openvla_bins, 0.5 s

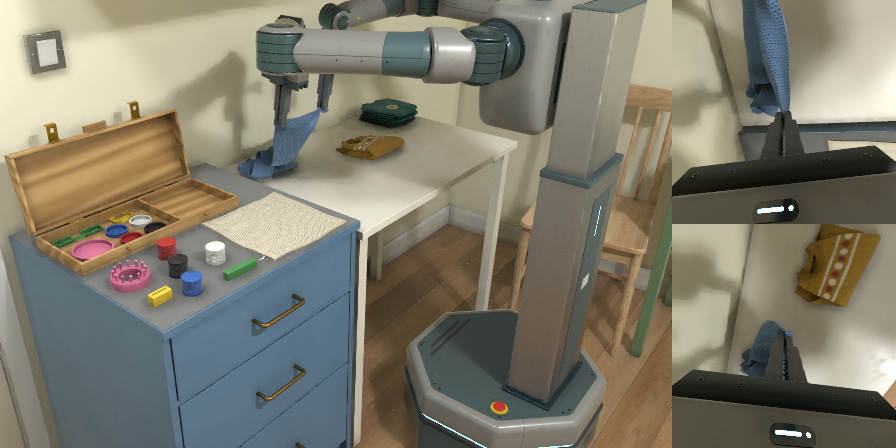R -40 -360 2002, -14 83 54, 86 38 -36, 3. L -156 -286 1863, -14 83 54, 78 42 -46, 5. Base. Camera 1548, 1 -89 -46

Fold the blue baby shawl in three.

129 79 106 139 135 155 3 123 79 106 141 123 146 0 128 128 128
